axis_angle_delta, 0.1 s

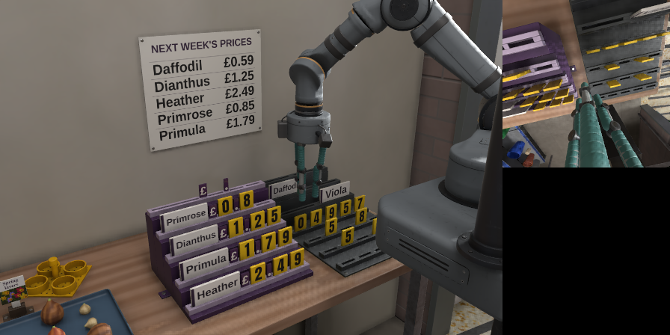R 457 84 165, 1 1 -100, 50 -86 0, 30. Base. Camera -351 717 623, 80 -48 -36, -52 -86 -2

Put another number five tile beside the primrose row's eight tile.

position: -2.1 -3.8 -2.5; rotation: 0.03 0.99 0.11 0.2
base: 0.0 0.0 0.0
